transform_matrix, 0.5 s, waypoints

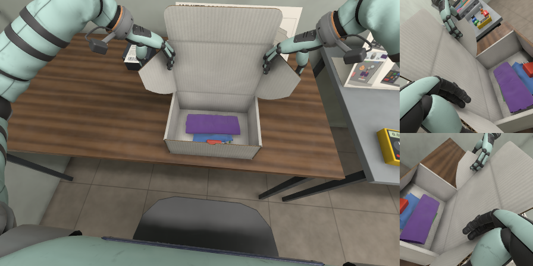R 499 -164 243, -1 -2 -100, 37 93 -2, 55, tips 11 6 104, 18 74 106, 4 73 105. L 494 162 242, -1 1 -100, -40 92 2, 46, tips 10 -12 104, 18 -70 105, 4 -71 105. Base. Head 6 54. Camera 131 7 567, 47 6 -88, 10 -100 -1
right matrix: -0.930 0.367 -0.010 0.499 0.367 0.930 -0.021 -0.164 0.002 -0.023 -1.000 0.243; gripper: 0.055; thumb: 0.011 0.006 0.104; index: 0.018 0.074 0.106; middle: 0.004 0.073 0.105
left matrix: -0.918 -0.396 -0.006 0.494 -0.396 0.918 0.014 0.162 0.000 0.016 -1.000 0.242; gripper: 0.046; thumb: 0.010 -0.012 0.104; index: 0.018 -0.070 0.105; middle: 0.004 -0.071 0.105
base: 0.000 0.000 0.000
head: 0.098 0.949

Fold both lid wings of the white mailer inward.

right matrix: -0.910 0.415 -0.011 0.498 0.415 0.910 -0.019 -0.162 0.002 -0.022 -1.000 0.243; gripper: 0.056; thumb: 0.013 0.005 0.104; index: 0.018 0.073 0.106; middle: 0.004 0.074 0.105
left matrix: -0.898 -0.441 -0.008 0.493 -0.441 0.898 0.014 0.160 0.001 0.016 -1.000 0.242; gripper: 0.056; thumb: 0.013 -0.005 0.105; index: 0.018 -0.073 0.105; middle: 0.003 -0.074 0.105
head: 0.109 0.945
